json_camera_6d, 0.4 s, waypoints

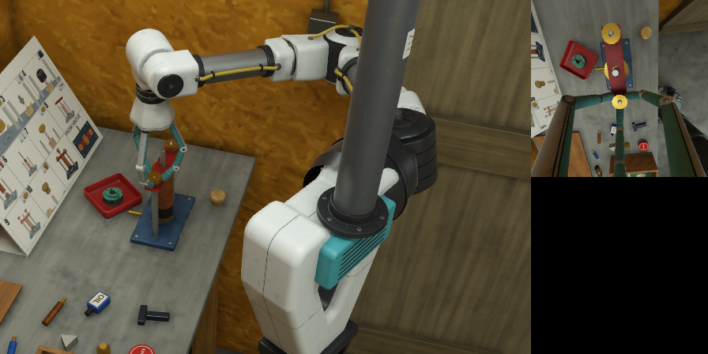R -227 0 1608, -8 75 66, 66 53 -53, 23, tips 0 -17 199, 16 9 199, -15 10 199. Base. Camera 2078, 8 -75 -66
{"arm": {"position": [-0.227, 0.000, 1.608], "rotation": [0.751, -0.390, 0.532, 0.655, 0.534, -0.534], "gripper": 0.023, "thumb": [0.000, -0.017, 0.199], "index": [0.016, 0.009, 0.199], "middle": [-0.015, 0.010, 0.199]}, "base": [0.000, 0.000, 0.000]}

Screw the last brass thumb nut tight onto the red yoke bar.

{"arm": {"position": [-0.226, 0.000, 1.607], "rotation": [0.941, 0.274, -0.201, -0.331, 0.602, -0.727], "gripper": 0.008, "thumb": [0.000, 0.002, 0.192], "index": [-0.010, -0.004, 0.188], "middle": [0.007, -0.005, 0.189]}, "base": [0.000, 0.000, 0.000]}
